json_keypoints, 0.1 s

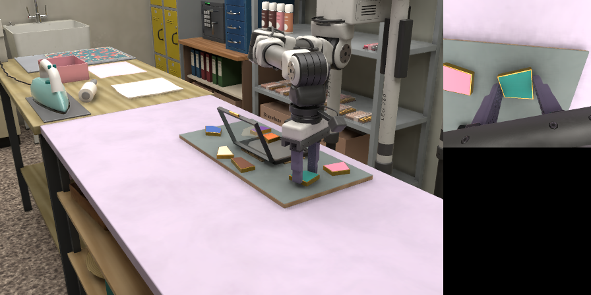R 639 515 33, -1 0 -100, 90 44 -1, 48. Camera 1140 1324 468, -33 -87 -37, -93 37 -3
{"arm": {"points": [640.6, 515.6, 153.1, 608.6, 500.3, 33.5, 669.4, 529.7, 32.6]}}

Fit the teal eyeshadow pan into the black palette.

{"arm": {"points": [630.2, 493.8, 176.1, 596.9, 486.7, 56.5, 660.3, 500.5, 55.6]}}
